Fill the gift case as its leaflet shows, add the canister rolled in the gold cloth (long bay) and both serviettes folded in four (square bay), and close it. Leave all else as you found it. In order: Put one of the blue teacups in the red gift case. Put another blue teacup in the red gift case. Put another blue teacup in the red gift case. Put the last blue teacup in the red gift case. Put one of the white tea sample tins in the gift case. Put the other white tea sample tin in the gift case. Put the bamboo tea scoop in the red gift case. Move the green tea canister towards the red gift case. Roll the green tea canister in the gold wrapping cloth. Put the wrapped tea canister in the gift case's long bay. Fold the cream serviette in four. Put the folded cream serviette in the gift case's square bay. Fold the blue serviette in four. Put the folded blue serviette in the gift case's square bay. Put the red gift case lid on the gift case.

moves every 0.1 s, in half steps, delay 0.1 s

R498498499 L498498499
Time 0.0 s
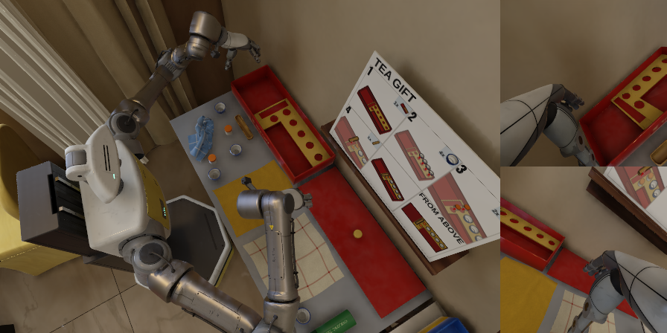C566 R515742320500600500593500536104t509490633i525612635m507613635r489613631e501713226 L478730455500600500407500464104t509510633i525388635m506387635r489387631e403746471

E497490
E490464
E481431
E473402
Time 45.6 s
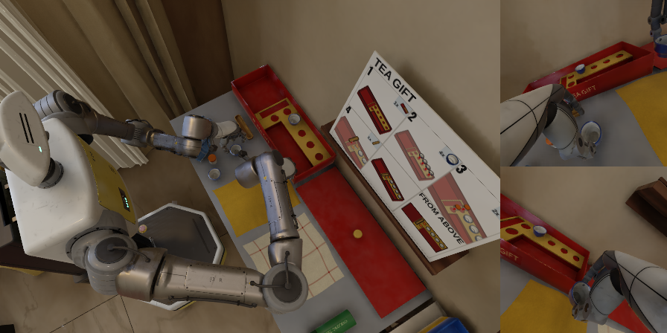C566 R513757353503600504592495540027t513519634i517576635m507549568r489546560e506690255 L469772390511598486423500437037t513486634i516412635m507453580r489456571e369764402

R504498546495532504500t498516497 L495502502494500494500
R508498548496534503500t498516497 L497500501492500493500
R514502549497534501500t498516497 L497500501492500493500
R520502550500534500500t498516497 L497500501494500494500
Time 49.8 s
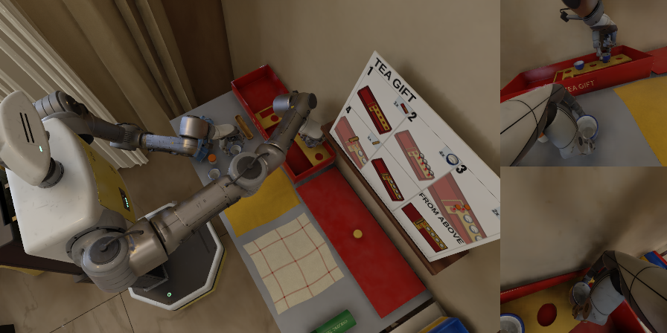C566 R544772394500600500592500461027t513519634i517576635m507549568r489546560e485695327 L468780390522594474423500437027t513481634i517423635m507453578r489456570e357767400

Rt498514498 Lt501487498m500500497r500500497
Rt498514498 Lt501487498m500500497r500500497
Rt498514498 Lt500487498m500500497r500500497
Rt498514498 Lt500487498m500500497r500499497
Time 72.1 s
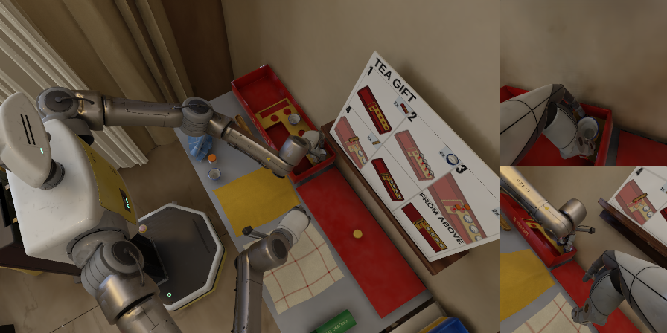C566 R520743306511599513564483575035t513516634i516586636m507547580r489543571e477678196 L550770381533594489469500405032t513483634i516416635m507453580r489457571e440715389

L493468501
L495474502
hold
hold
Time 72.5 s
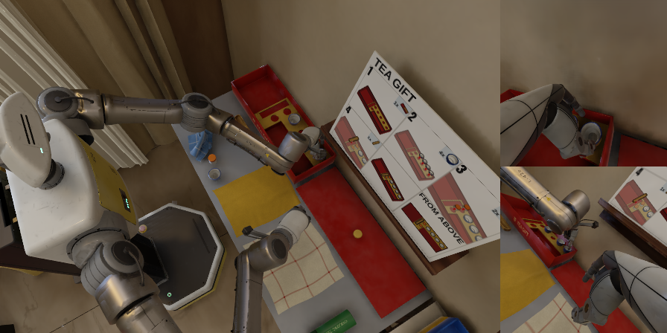C566 R520743306511599513564483575035t513516634i516586636m507547580r489543571e477678196 L550764381533594489469500405032t513483634i516416635m507453580r489457571e440713392

hold
hold
L479492497500504500500t500502500i500498500
L456484493500506500500t499505500i500495500e479512546
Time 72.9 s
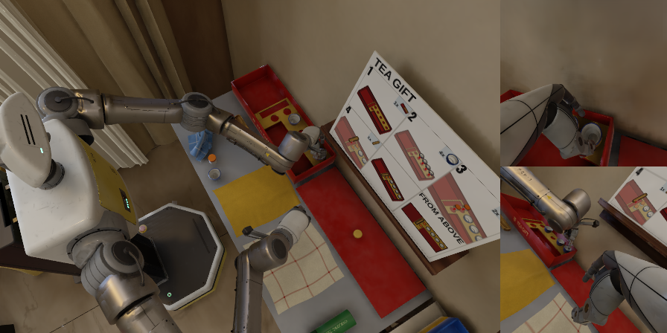C566 R520743306511599513564483575035t513516634i516586636m507547580r489543571e477678196 L549763381533594489469500405032t513483634i516416635m507453580r489457571e440713392

L431478491500510500500e465520567
L415474489500514500500e456526574
L407476487500516500500t500501500e451528571
L405480486499518502500e451524562
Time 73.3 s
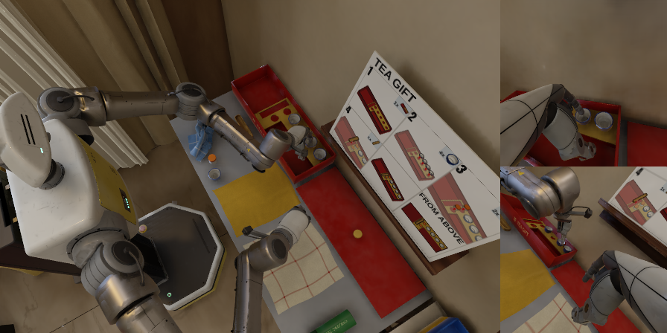C566 R520743306511599513564483575035t513516634i516586636m507547580r489543571e477678196 L532758378533594487460501408039t512488634i516411635m507453580r489457571e430719410

L405490486500520504500e450522557
L403498485502522505500e450520552
R497498501 L403502485503524504500e449518550
L403504485503526504500e448516549
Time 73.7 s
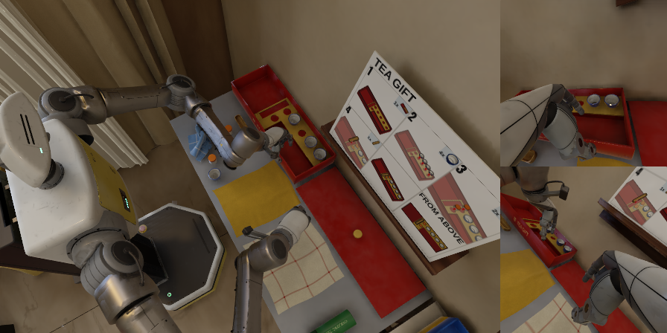C566 R520743306511598513564483575035t513516634i516586636m507547580r489543571e477678196 L514757375529594484448501415039t512488634i516411635m507453580r489457571e422723419

L403506485502526505500e448514544
L403506485502526505500e447512541
L403504485501524503500e448510540
L403506485501524503500e447508537
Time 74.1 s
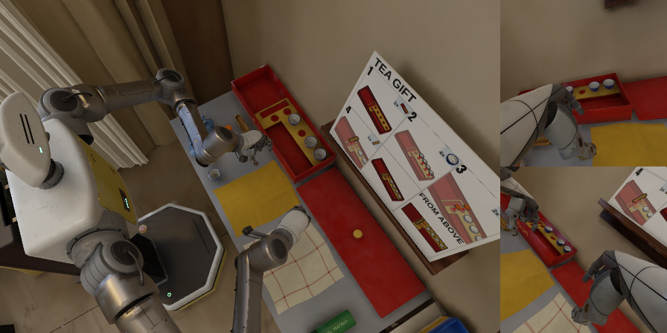C566 R520743306511598513564483575035t513516634i516586636m507547580r489543571e477678196 L494758372524595481433502426039t512488634i516411635m507453580r489457571e410726429

L404506483502524505500e448506535
L404506483502526505500e449502533
L403506485503526504500e447502532
L405504486503526504500e448502531
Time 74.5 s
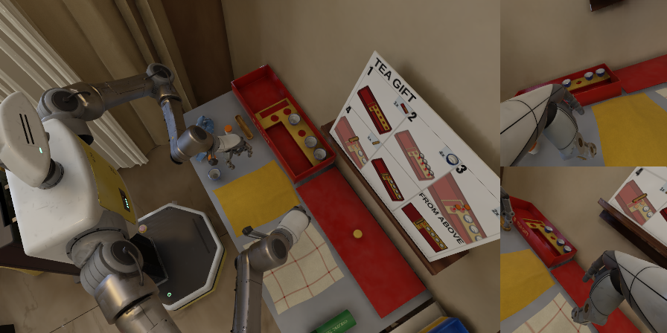C566 R520743306511599513564483575035t513516634i516586636m507547580r489543571e477678196 L473760368519596478421502439039t512488634i516411635m507453580r489457571e399728437

L403506485502524505500e448500528
L406510484500524504500e445502524
L421530486501522503500e445510517
L440550489501516503500e447516509
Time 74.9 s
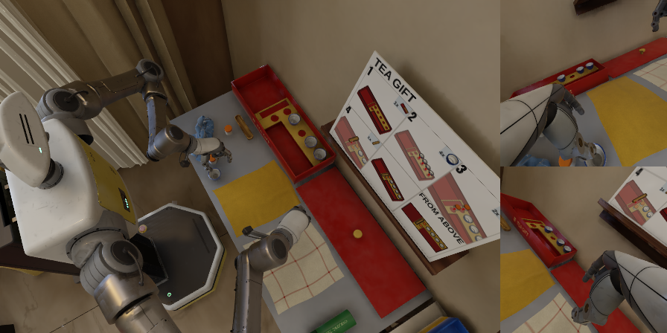C566 R520743306511599513564483575035t513516634i516586636m507547580r489543571e477678196 L454762365513596477411501454039t512488634i516411635m507453580r489457571e387729442

L464556494e460516503
L485548498499504502500
L496528500
L497508501500500500500
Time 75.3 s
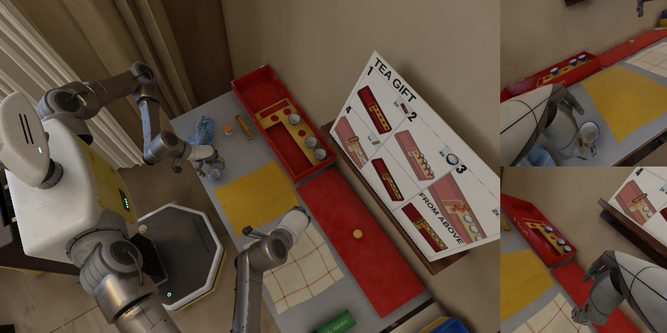C566 R520743306511599513564483575035t513516634i516586636m507547580r489543571e477678196 L448773363511597477409500459039t512488634i516411635m507453580r489457571e378732443

L497500501
hold
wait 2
L500500500
hold
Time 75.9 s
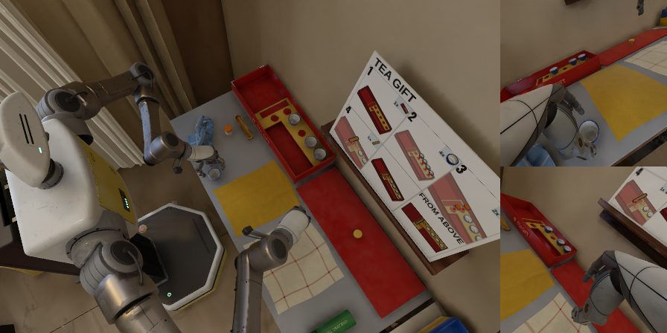C566 R520743306511599513564483575035t513516634i516586636m507547580r489543571e477678196 L448773363511597477409500459039t512488634i516411635m507453580r489457571e378733443

hold
hold
L499504502
L499512502
L498520503
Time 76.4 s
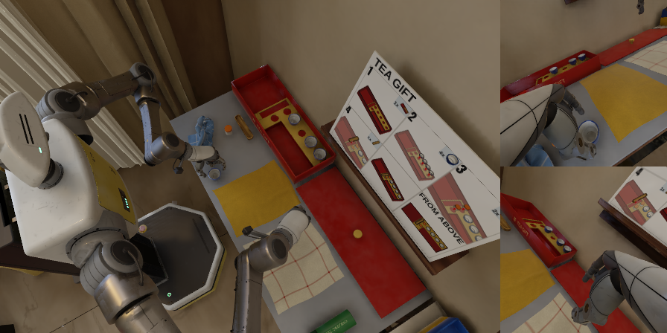C566 R520743306511599513564483575035t513516634i516586636m507547580r489543571e477678196 L448774364511597477409500459039t512488634i516411635m507453580r489457571e378733443

L498526503
L498524503
L497516501
L497508501
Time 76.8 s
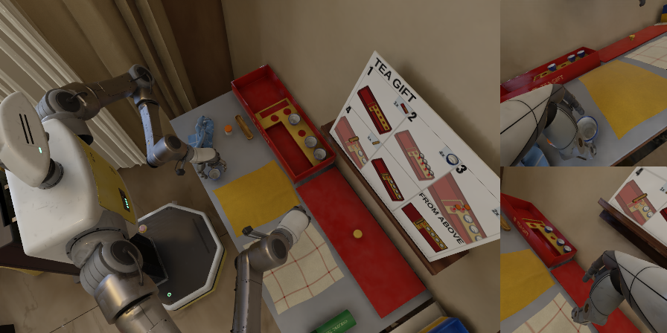C566 R520743306511599513564483575035t513516634i516586636m507547580r489543571e477678196 L448779364511597477409500459039t512488634i516411635m507453580r489457571e375735442

L497502501
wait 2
Li500502500
Lt501497500i500505500
hold
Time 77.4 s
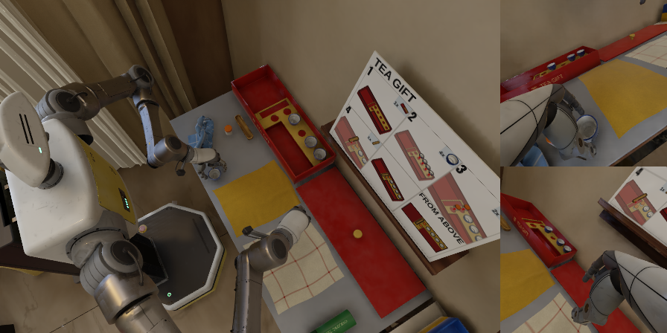C566 R520743306511599513564483575035t513516634i516586636m507547580r489543571e477678196 L448780364511597477409500459039t512488634i516412635m507453580r489457571e375735442

Li500505500
Lt500498500i500505500
Lt500498500i500505500
Lt500498500i500505500
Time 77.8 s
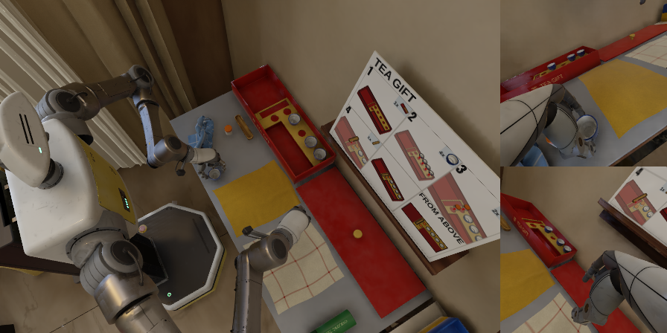C566 R520743306511599513564483575035t513516634i516586636m507547580r489543571e477678196 L448780364511597477409500459033t513485634i516418636m507453580r489457571e375735442

Lt501497500i500505500
Lt501496500i500505500
Lt500499500i500502500
Lt500494500i501506499m500500499r500500499
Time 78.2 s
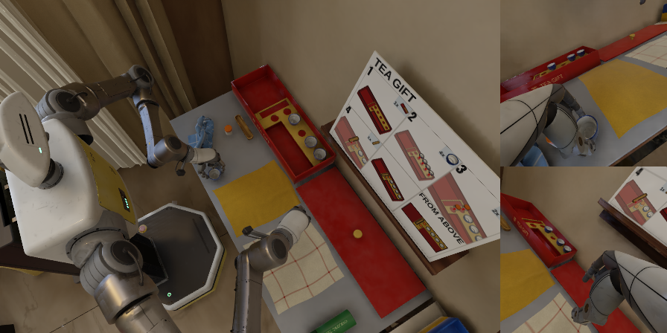C566 R520743306511599513564483575035t513516634i516586636m507547580r489543571e477678196 L448780364511597477409500459029t513483634i516422636m507453580r489457571e375735442

Lt500489499i501511498m500500497r500500497
Lt501487498i502513497m500500496
Lt500487498r500500497
Lt501485498i501515497m500500497r500500497
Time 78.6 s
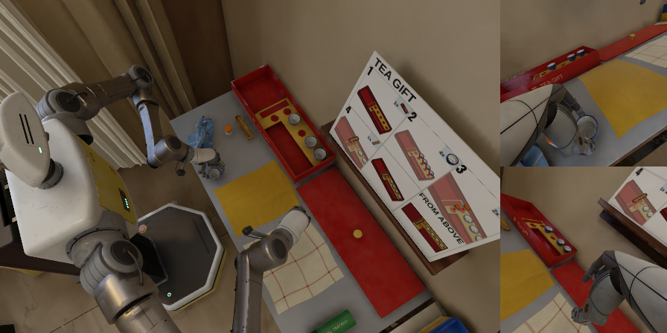C566 R520743306511599513564483575035t513516634i516586636m507547580r489543571e477678196 L448780364511597477409500459027t513482634i517424636m507453577r489457568e375735442

Lt501485498m500500497r500500497
Lt501485498i501514497m500500497r500499497
Lt501485498m500500497r500499497
Lt501485498m500500497r500499497
